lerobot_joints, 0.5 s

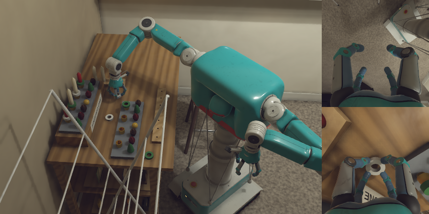R joints 45 102 -61 103 99 -66 -35, 373 -544 792, 1 1 -100, 65 76 1, 35, tips 0 -24 122, 25 0 122, 0 24 122, -24 0 122. L joints 57 91 -26 135 -68 102 -27, 306 337 964, -1 1 -100, 0 -100 -1, 70, tips 0 42 123, 41 0 123, 0 -41 123, -42 0 123. Torso joints 335. Base. Camera 1087 751 2100, -45 -56 -70, -78 63 0
{"right_j1.pos": 45.4, "right_j2.pos": 101.6, "right_j3.pos": -61.0, "right_j4.pos": 103.5, "right_j5.pos": 98.7, "right_j6.pos": -66.3, "right_j7.pos": -35.4, "right_grip.pos": 28, "right_thumb_x.pos": 0.0, "right_thumb_y.pos": -24.3, "right_thumb_z.pos": 121.9, "right_index_x.pos": 24.6, "right_index_y.pos": 0.0, "right_index_z.pos": 121.7, "right_middle_x.pos": 0.0, "right_middle_y.pos": 24.4, "right_middle_z.pos": 121.9, "right_ring_x.pos": -24.1, "right_ring_y.pos": 0.0, "right_ring_z.pos": 122.0, "left_j1.pos": 56.9, "left_j2.pos": 91.1, "left_j3.pos": -25.7, "left_j4.pos": 134.8, "left_j5.pos": -67.6, "left_j6.pos": 102.1, "left_j7.pos": -27.2, "left_grip.pos": 55, "left_thumb_x.pos": 0.0, "left_thumb_y.pos": 41.7, "left_thumb_z.pos": 123.4, "left_index_x.pos": 41.5, "left_index_y.pos": 0.0, "left_index_z.pos": 123.1, "left_middle_x.pos": 0.0, "left_middle_y.pos": -41.5, "left_middle_z.pos": 123.1, "left_ring_x.pos": -41.5, "left_ring_y.pos": 0.0, "left_ring_z.pos": 123.1, "t1.pos": 334.8, "forward.pos": 0.0, "left.pos": 0.0, "turn_left.pos": 0.0}

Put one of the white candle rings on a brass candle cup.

{"right_j1.pos": 63.5, "right_j2.pos": 87.3, "right_j3.pos": -59.7, "right_j4.pos": 100.2, "right_j5.pos": 95.4, "right_j6.pos": -84.1, "right_j7.pos": -3.4, "right_grip.pos": 16, "right_thumb_x.pos": 0.0, "right_thumb_y.pos": -10.3, "right_thumb_z.pos": 115.3, "right_index_x.pos": 2.9, "right_index_y.pos": 0.0, "right_index_z.pos": 111.1, "right_middle_x.pos": 0.0, "right_middle_y.pos": 3.1, "right_middle_z.pos": 111.5, "right_ring_x.pos": -2.3, "right_ring_y.pos": 0.0, "right_ring_z.pos": 111.3, "left_j1.pos": 56.9, "left_j2.pos": 91.1, "left_j3.pos": -25.6, "left_j4.pos": 134.8, "left_j5.pos": -67.6, "left_j6.pos": 102.1, "left_j7.pos": -27.2, "left_grip.pos": 56, "left_thumb_x.pos": 0.0, "left_thumb_y.pos": 42.1, "left_thumb_z.pos": 123.6, "left_index_x.pos": 42.0, "left_index_y.pos": 0.0, "left_index_z.pos": 123.1, "left_middle_x.pos": 0.0, "left_middle_y.pos": -42.0, "left_middle_z.pos": 123.1, "left_ring_x.pos": -42.0, "left_ring_y.pos": 0.0, "left_ring_z.pos": 123.1, "t1.pos": 334.7, "forward.pos": -0.2, "left.pos": 0.0, "turn_left.pos": 0.0}
